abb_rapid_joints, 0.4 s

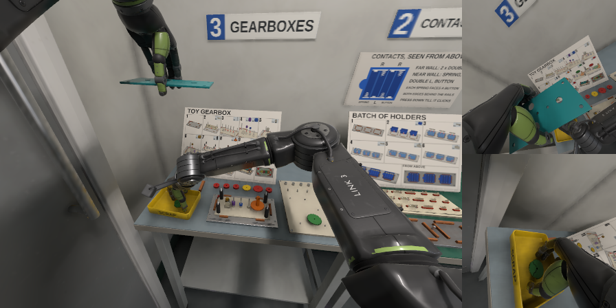R joints 105 27 -110 97 65 -56 68, 562 -55 13, 3 -1 -100, 97 25 3, 53, tips 15 13 124, 24 80 125, 6 81 125, -10 41 65, -22 39 59. L joints 132 -11 -80 28 98 -91 20, 525 -85 394, -1 0 -100, -90 43 1, 76, tips 14 -2 125, 21 -94 126, 4 -93 125, -12 -93 121, -27 -96 106. Torso joints 259. Base. Camera 105 -40 445, 79 -37 -50, -42 -91 0
T_ROB_R: MoveAbsJ [105.0,26.6,-110.5,96.8,64.8,-56.1,67.5], vmax, fine, tool0;
T_ROB_R: g_MoveTo 53.0;
T_ROB_R: Set_thumb [15.1,12.7,124.4];
T_ROB_R: Set_index [23.9,80.3,125.3];
T_ROB_R: Set_middle [6.0,81.1,125.0];
T_ROB_R: Set_ring [-10.1,40.6,65.2];
T_ROB_R: Set_little [-21.7,38.6,58.9];
T_ROB_L: MoveAbsJ [131.6,-10.7,-80.4,28.1,97.9,-90.9,19.6], vmax, fine, tool0;
T_ROB_L: g_MoveTo 76.1;
T_ROB_L: Set_thumb [14.4,-2.3,125.3];
T_ROB_L: Set_index [21.1,-94.0,125.8];
T_ROB_L: Set_middle [4.1,-92.8,125.4];
T_ROB_L: Set_ring [-11.8,-93.3,121.5];
T_ROB_L: Set_little [-27.4,-96.0,106.3];
Set_torso [258.9];
Set_base [0.0,0.0,0.0];

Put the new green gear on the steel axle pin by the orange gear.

T_ROB_R: MoveAbsJ [109.5,27.1,-109.0,96.9,70.5,-58.4,64.7], vmax, fine, tool0;
T_ROB_R: g_MoveTo 53.5;
T_ROB_R: Set_thumb [15.2,12.7,124.4];
T_ROB_R: Set_index [23.9,80.9,125.2];
T_ROB_R: Set_ring [-10.2,40.6,65.5];
T_ROB_R: Set_little [-21.4,38.7,59.1];
T_ROB_L: MoveAbsJ [131.7,-10.9,-80.4,27.7,97.9,-90.9,19.4], vmax, fine, tool0;
T_ROB_L: g_MoveTo 61.0;
T_ROB_L: Set_thumb [15.4,-16.3,125.3];
T_ROB_L: Set_index [21.2,-84.2,126.8];
T_ROB_L: Set_middle [4.0,-93.1,125.4];
T_ROB_L: Set_ring [-11.5,-90.4,121.7];
T_ROB_L: Set_little [-27.5,-99.4,104.9];
Set_base [0.1,0.0,0.0];
